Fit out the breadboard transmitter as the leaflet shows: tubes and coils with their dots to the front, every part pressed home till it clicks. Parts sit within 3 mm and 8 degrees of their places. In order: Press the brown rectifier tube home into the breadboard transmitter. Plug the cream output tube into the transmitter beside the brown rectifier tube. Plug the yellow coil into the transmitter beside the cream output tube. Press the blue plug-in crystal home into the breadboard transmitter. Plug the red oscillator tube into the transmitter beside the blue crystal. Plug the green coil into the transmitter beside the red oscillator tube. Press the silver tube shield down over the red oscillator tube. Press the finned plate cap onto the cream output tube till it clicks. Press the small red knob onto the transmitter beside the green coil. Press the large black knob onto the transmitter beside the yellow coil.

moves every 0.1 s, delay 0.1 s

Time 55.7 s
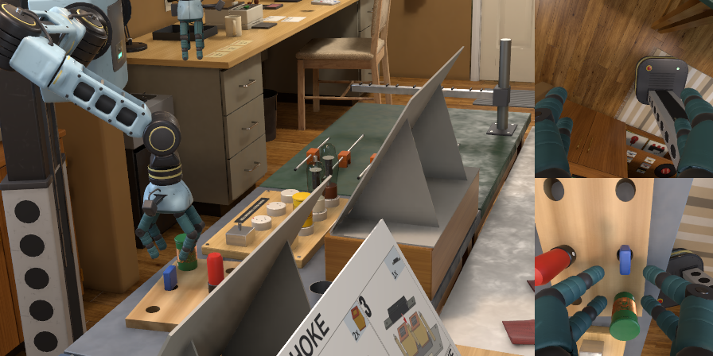C520 R447663617499600500404500527038t518472631i519527631m481527631r481473631e382564612 L444614823500600500503500400112t519566631i519434631m481434631r481566631e380575863

R498509500t500506500i500495500m500496500r500505500
R498515500
R498523500m500496500
R498526500t500503500i500496500m500496500r500504500
R498524499t500504499i500495499m500495499r500505499
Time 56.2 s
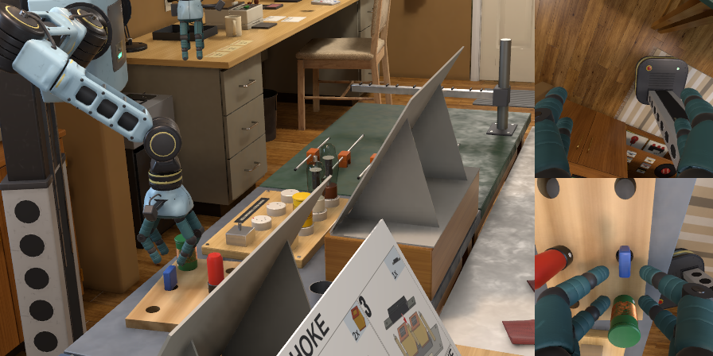C520 R446668617499600500404499527028t518478631i519523631m481523631r481477631e385566611 L444614823500600500503500400112t519566631i519434631m481434631r481566631e380575863

R498520499t500502500i500498500m500497500r500502500
Rt500505498i500493498m500494498r500507498
R499507499t500499501i500500501m500500501r500500501
Rt500499501
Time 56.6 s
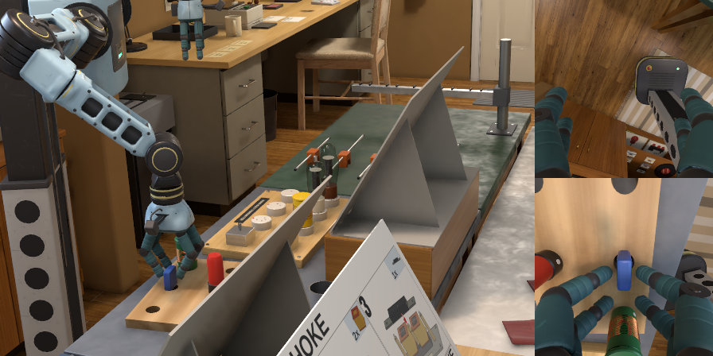C520 R446673617499600500404499527020t518482630i519518630m481518630r481482630e388568610 L444614823500600500503500400112t519566631i519434631m481434631r481566631e380575863

Rt500498501r500497501
Rt500499500
hold
Rt500506500i500494500m500495500r500505500
Rt500506500r500505500
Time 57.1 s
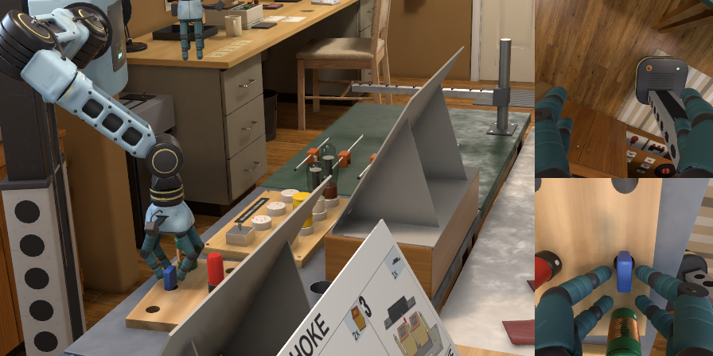C520 R446673617499600500404500527022t518481631i519519631m481520631r481480631e388568610 L444614823500600500503500400112t519566631i519434631m481434631r481566631e380575863

Rm500494500
Rt500506500i500494500m500494500r500505500
Rt500506500i500494500m500494500r500505500
Rt500501500i500499500m500494500r500505500
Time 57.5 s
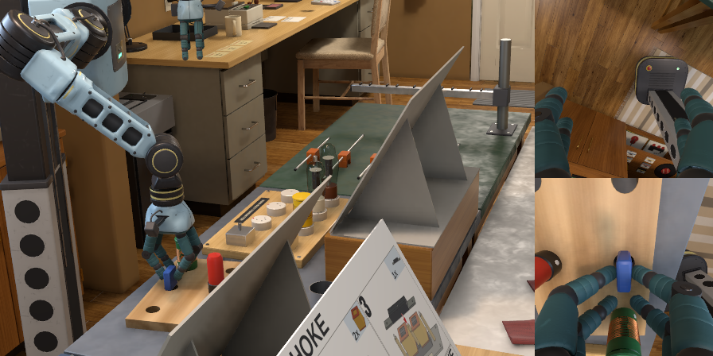C520 R446673617500600500404500527011t518487632i519514632m481513631r481487631e388568610 L444614823500600500503500400112t519566631i519434631m481434631r481566631e380575863

Rm500494500r500505500
Rm500494500r500505500
Ri500499499m500495500r500505500
Rr500505500
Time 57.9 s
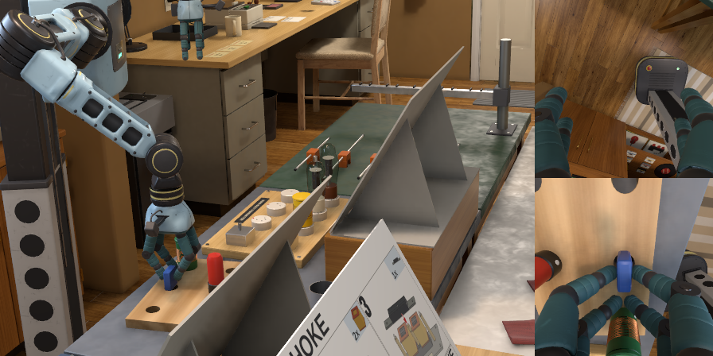C520 R446673617499600500404500527012t518486632i519515632m481507631r481492631e388568610 L444614823500600500503500400112t519566631i519434631m481434631r481566631e380575863

Rt500505498i500492497m500495497r500505498
Rt500511495i500483493m500486492r500513493
Rt500516492i500475488m500478486r500520487
Rt500517492i500475487m500477486r500522487
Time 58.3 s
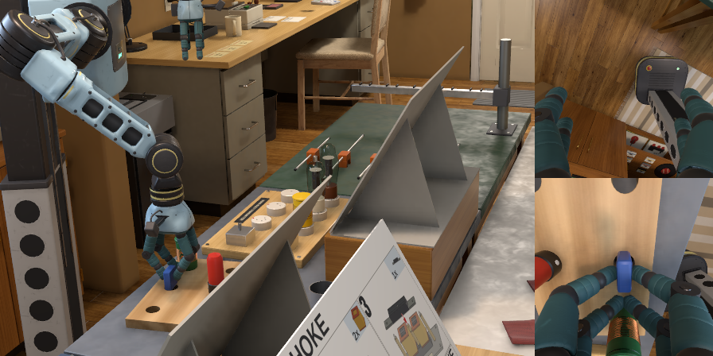C520 R446673617499600500404500527008t518488631i519513631m481505630r481494630e388568610 L444614823500600500503500400112t519566631i519434631m481434631r481566631e380575863

R499498499t500516493m500478487r500521487
R499490499i500475487
R499478499
R500465500
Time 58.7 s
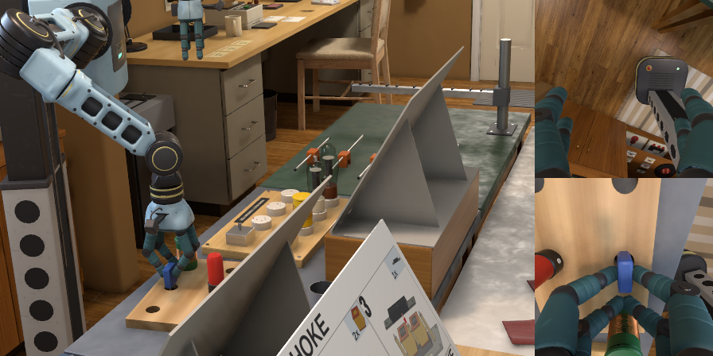C520 R447670617500600500404500527008t518489630i519513631m481504630r481494630e386567611 L444614823500600500503500400112t519566631i519434631m481434631r481566631e380575863

R502454505501501500500e484491505
R507446512e486495504
R513447524
R520455536500501500500
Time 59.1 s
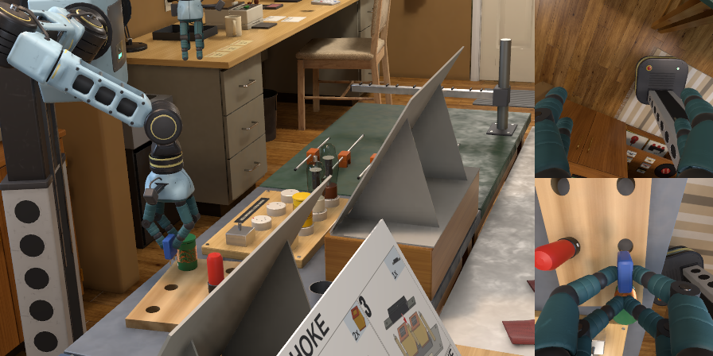C520 R449654621500600500404500528008t518489630i519513631m481504630r481494630e379563613 L444614823500600500503500400112t519566631i519434631m481434631r481566631e380575863

R527470547500502500500
R531485554
R534496558501502500500
R534504559501502500500
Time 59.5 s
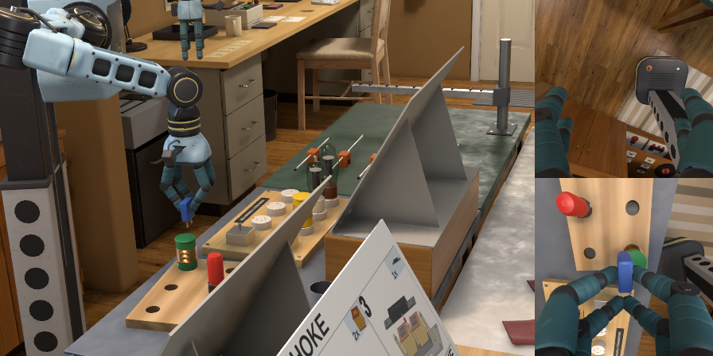C520 R458646637500600499404500529008t518489630i519513631m481504630r481494630e387567610 L444614823500600500503500400112t519566631i519434631m481434631r481566631e380575863

R534507560501503500500
R534509560
R534509561501503499500
R534509561
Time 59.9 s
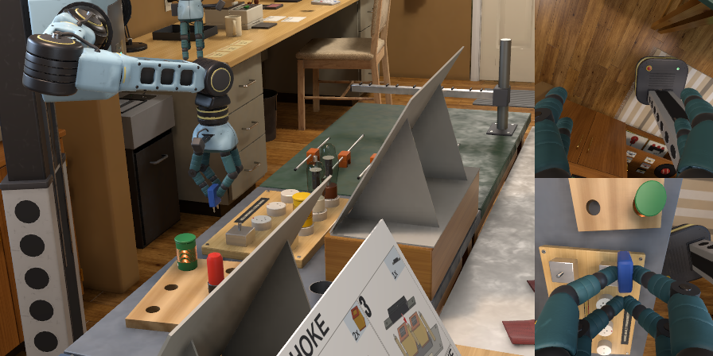C520 R470648657499600500405499532008t518489630i519513631m481504630r481494630e406580609 L444614823500600500504500400112t519566631i519434631m481434631r481566631e380575863

R534509560501502499500
R534509560500502499500
R534509560500502499500
R533510560500503499500e571533551
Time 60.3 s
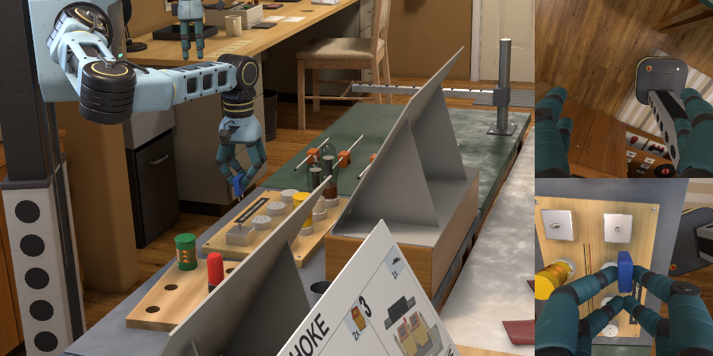C520 R481651677499600500406499535008t518489630i519513631m481504630r481494630e426594618 L444614823500600500504500400112t519566631i519434631m481434631r481566631e380575863

R534509560
R533510560500502499500
R534510560500502499500
R533512559501502499500
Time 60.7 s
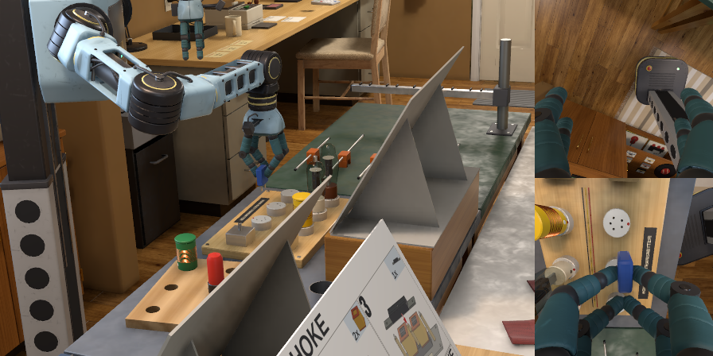C520 R493654697499600500407499537008t518489630i519513631m481504630r481494630e444601633 L444614823500600500504500400112t519566631i519434631m481434631r481566631e380576863

R531515555501502499500
R527518548501502499500
R520519537
R513519523
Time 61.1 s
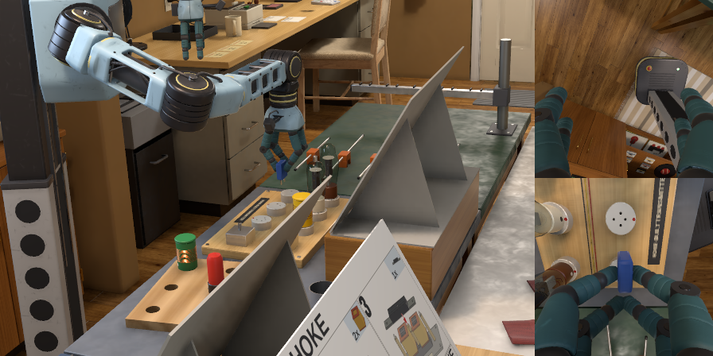C520 R502659714499600500408499539008t518489630i519513631m481504630r481494630e454605649 L445614823500600500504500400112t519566631i519434631m481434631r481566631e380576863

R506516511
R502511503
R499506499500500499500
hold
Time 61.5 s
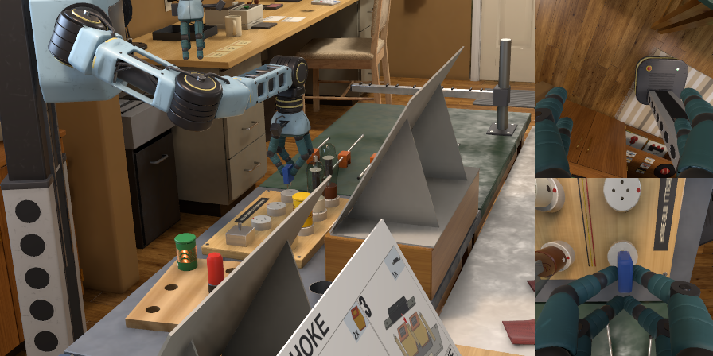C520 R504663717499600500408499539008t518489630i519513631m481504630r481494630e455606653 L444614823500600500504500400112t519566631i519434631m481434631r481566631e380576863

R499501498
hold
R499501498
R499503498502499502500
R500505498503498504500
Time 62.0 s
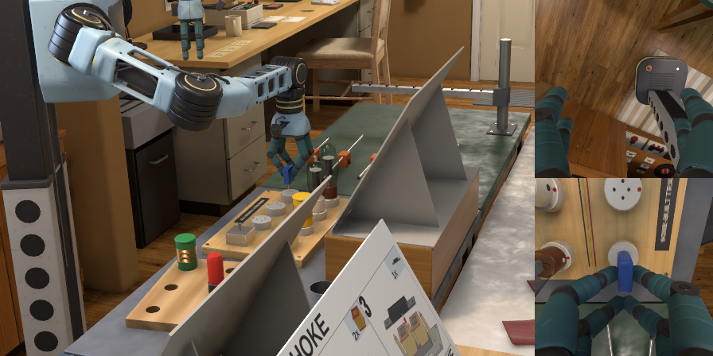C520 R504663717499600500408499539008t518489630i519513631m481504630r481494630e455606653 L444614823500600500504500400112t519566631i519434631m481434631r481566631e380576863

R500507498
R499508498501499503500t500514494i500474486
R499509498
R498510498
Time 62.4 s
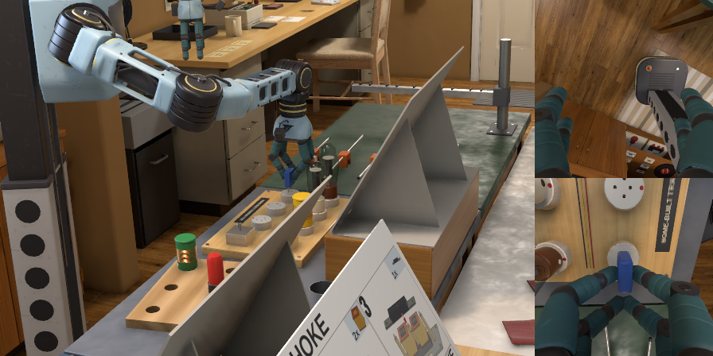C520 R505665717495600502408495538008t518489630i519513631m481504630r481494630e455607654 L444614823500600500504500400112t519566631i519434631m481434631r481566631e380576863

hold
R498505498
hold
hold
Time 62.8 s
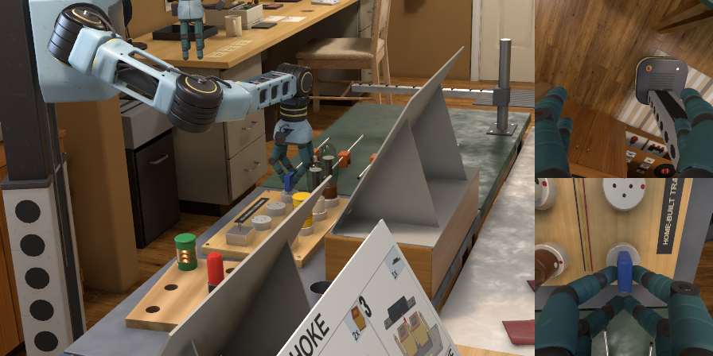C520 R505667717495600502408495538008t518489630i519513631m481504630r481494630e455607654 L444614823500600500504500400112t519566631i519434631m481434631r481566631e380576863

hold
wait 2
R498500498
R498499498
hold
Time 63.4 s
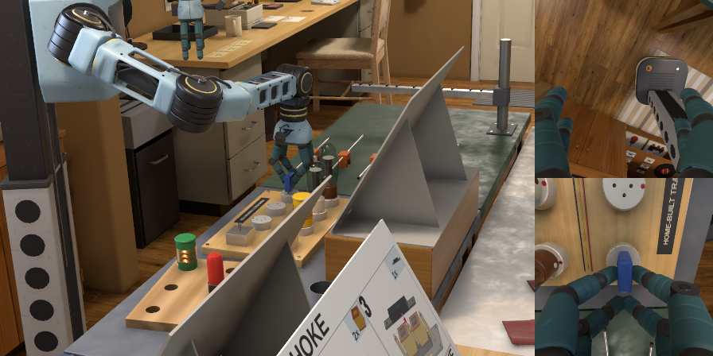C520 R505667717495600502408495538008t518489630i519513631m481504630r481494630e455607654 L444614823500600500504500400112t519566631i519434631m481434631r481566631e380576863

hold
hold
R498503499t500518492i500470482m500474483r500525484
R498505499t500527484i500459468m500463469r500536470
R498507498t500529482i500456464m500461465r500539466
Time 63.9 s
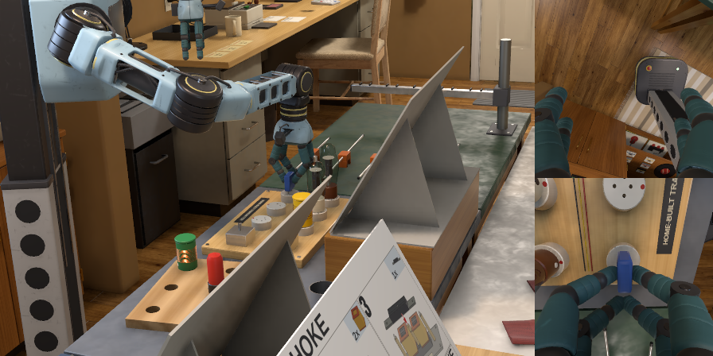C520 R505667717495600502408495538007t518489630i519512631m481504630r481494630e455608654 L444614823500600500504500400112t519566631i519434631m481434631r481566631e380576863

R498508498
R498509498i500456464
R498510498m500461464
R498512498
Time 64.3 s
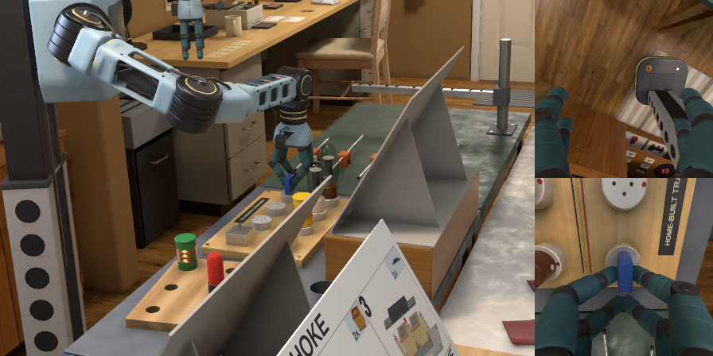C520 R505669717495600502408495538006t518489630i519512631m481504630r481495630e455608655 L444614823500600500504500400112t519566631i519434631m481434631r481566631e380576863

R498514498
R498514498t500529481i500457465
hold
hold
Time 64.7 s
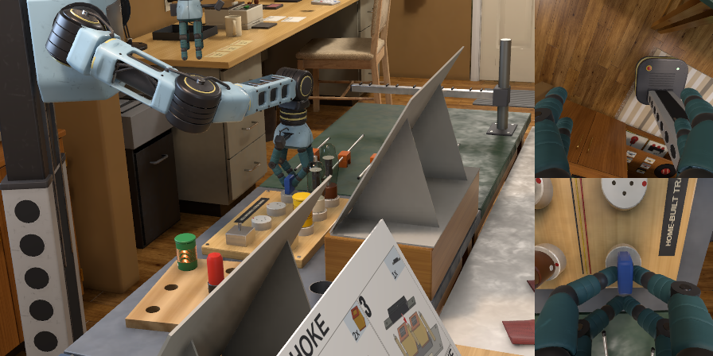C520 R505669717495600501408495538006t518490629i519512630m481504630r481495630e455608656 L444614823500600500504500400112t519566631i519434631m481434631r481566631e381576863

hold
R498506498
R497501498
R498498498
R498496498
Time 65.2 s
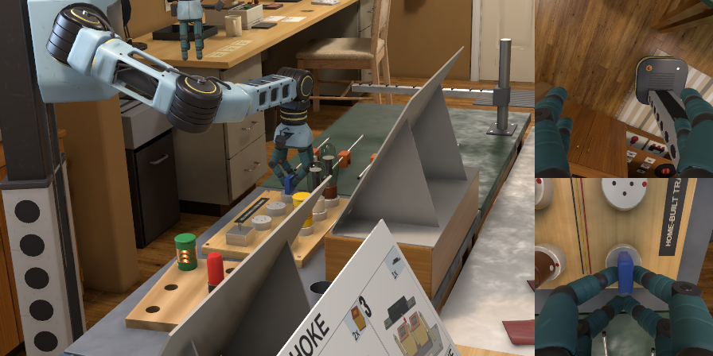C520 R505669717495600501408495538006t518490629i519513630m481504630r481495630e455608655 L444614823500600500503500400112t519566631i519434631m481434631r481566631e381576863

hold
hold
R497497498
hold
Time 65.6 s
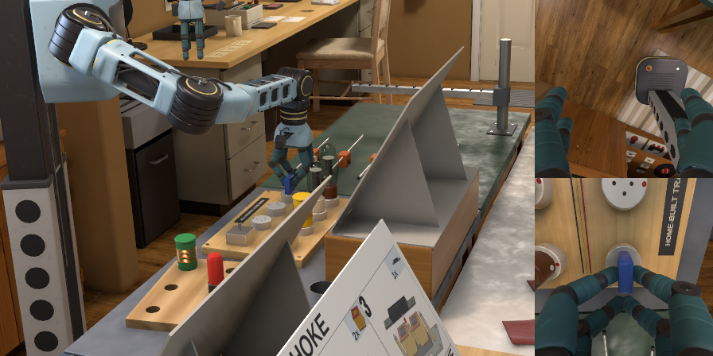C520 R505669717495600502408495538007t518490629i519513631m481504630r481495630e454608654 L445614823500600500504500400112t519566631i519434631m481434631r481566631e380576863

hold
hold
R498499498t500516493i500474487m500477486r500523486
R498500498t500501500i500501500m500501500r500501500
R498501498t500498500i500502500m500502500r500498500
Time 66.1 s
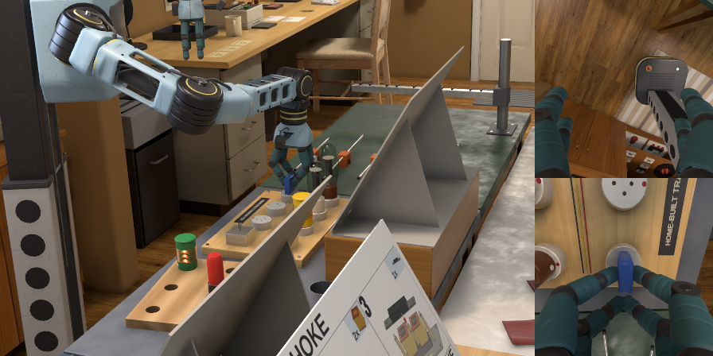C520 R505669717495600502408495538008t518489630i519513631m481505630r481494630e454608654 L445614823500600499504499400112t519566631i519434631m481434631r481566631e380576863

R498500498t500496500i500504500m500504500r500496500
R498494498t500489500i500510500m500515500r500486500
R498485498t500482500i500516499m500519500r500482500
R497472495t500488501i500510500
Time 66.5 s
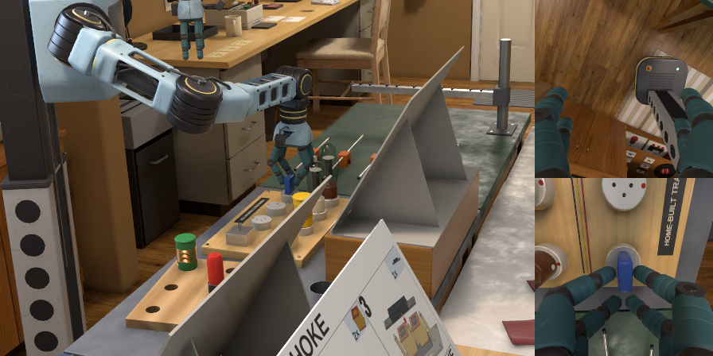C520 R504667717495600502408495538027t518478630i519522631m481516631r481484631e455607654 L444614823500600500504500400112t519566631i519434631m481434631r481566631e380576863

R495461490500501500500t500495501m500511500r500490500
R491456476500504500500r500495500
R487457461500507500500t500501500
R483467446500509500500
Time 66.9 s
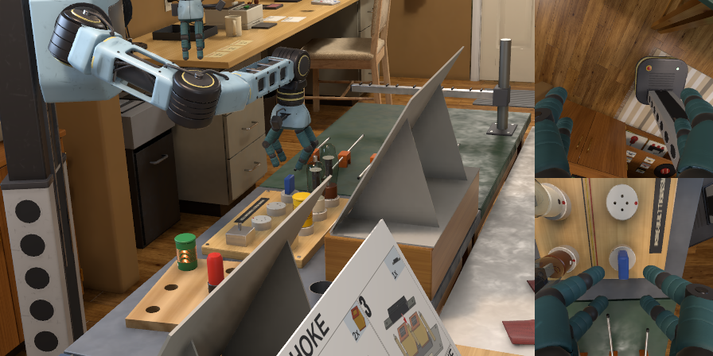C520 R503654712496600502409496541038t518473631i519527631m481526631r481474631e453603647 L444614823500600499504499400112t519566631i519434631m481434631r481566631e380576863

R480479437500510500500
R478491432499511500500
R478500430499512500500
R477504430499512500500
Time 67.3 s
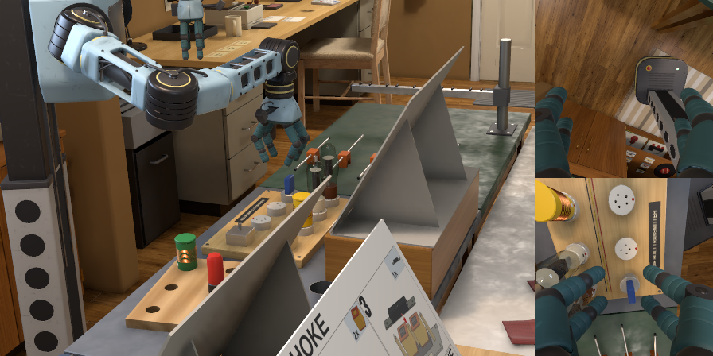C520 R497648691497600502414497551038t518473631i519527631m481527631r481473631e443599631 L444614823500600499504499400112t519566631i519434631m481434631r481566631e380576863

R477506429499512500500
R477506429499512500500
R477506429499512500500
R477506429499512500500
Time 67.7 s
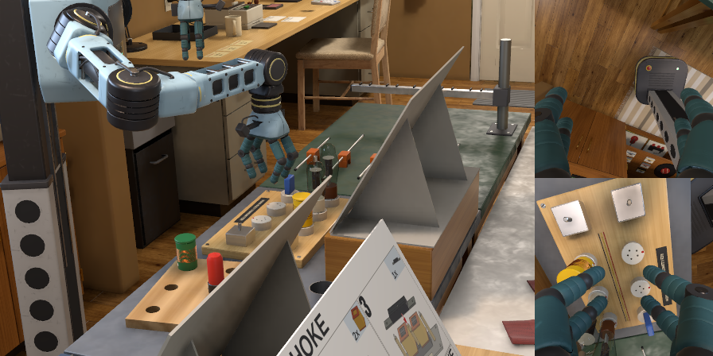C520 R490650669498600502422498562038t518473631i519527631m481527631r481473631e427594618 L444614823500600499504499400112t519566631i519434631m481434631r481566631e380576863

R477506430499512500500
R477506430499512500500
R477505430499512500500
R477505430500512499500
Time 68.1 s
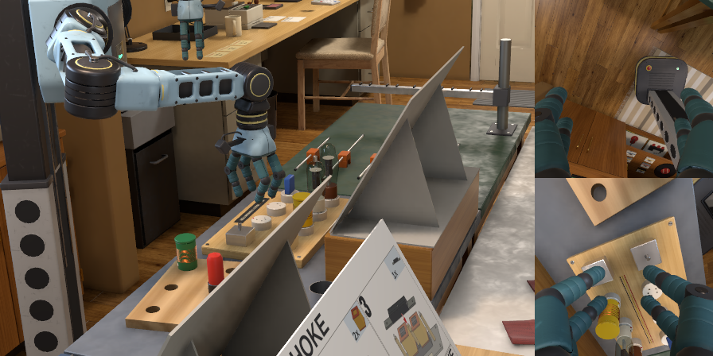C520 R483651647499600501431498572038t518473631i519527631m481527631r481473631e412585611 L444614823500600499503500400112t519566631i519434631m481434631r481566631e380576863

R477505430499512499500
R477506430499512499500
R478506432499512500500
R479506437499511500500
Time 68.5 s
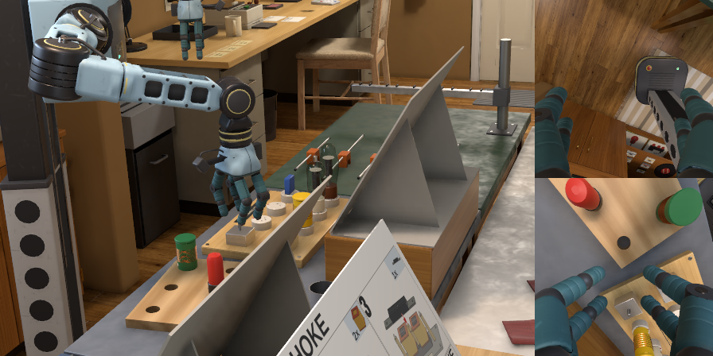C520 R477652625500600501441499581038t518473631i519527631m481527631r481473631e401577609 L444614823500600500503500400112t519566631i519434631m481434631r481566631e380576863

R481505445499509500500
R485504457499507500500
R489503469500505500500
R493503482
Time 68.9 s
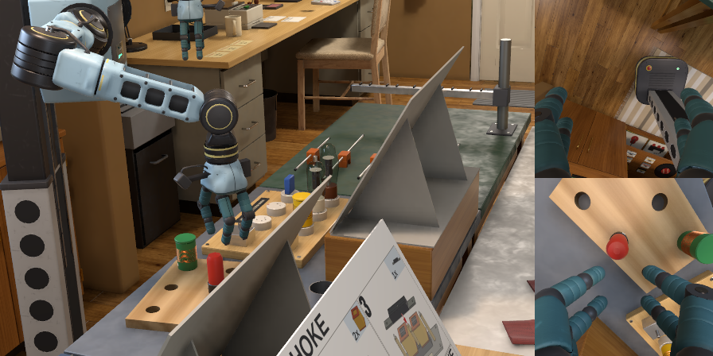C520 R472653610500600500449500586038t518473631i519527631m481527631r481473631e397573609 L444614823500600500503500400112t519566631i519434631m481434631r481566631e380576863

hold
hold
hold
hold
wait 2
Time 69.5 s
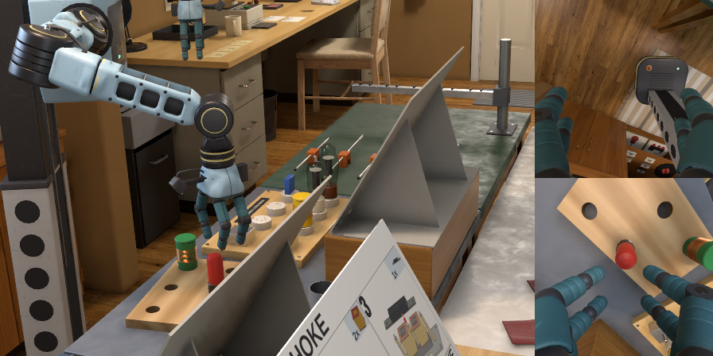C520 R471654608500600500450500587038t518473631i519527631m481527631r481473631e397573609 L444614823500600500503500400112t519566631i519434631m481434631r481566631e380576863

hold
R499503499
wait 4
R497510500
R496518500
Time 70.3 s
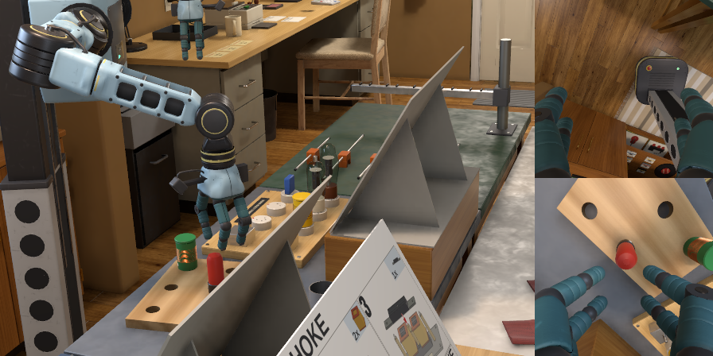C520 R471654608500600500450500587038t518473631i519527631m481527631r481473631e397573609 L444614823500600500503500400112t519566631i519434631m481434631r481566631e380576863

R496528500
R497533500
R498532500
R499525500
